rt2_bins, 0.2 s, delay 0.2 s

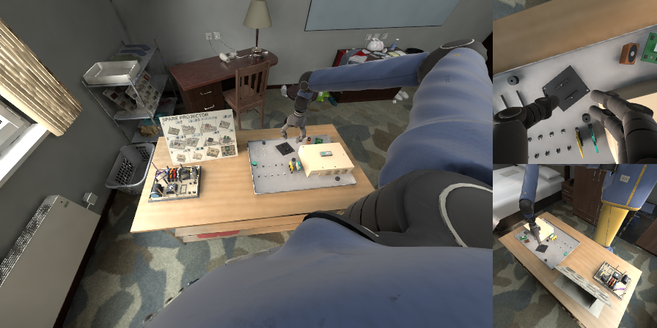R 688 -630 912, 0 0 -100, -63 -78 0, 52, tips 0 -38 177, 15 37 178, -15 36 178. Base. Head -26 53. Camera 123 -42 1651, 54 -26 -80, -43 -90 0

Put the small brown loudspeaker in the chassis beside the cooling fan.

0 127 90 124 129 126 124 167 128 128 128 128 128 128 128 128 128 128 128 128 128 128
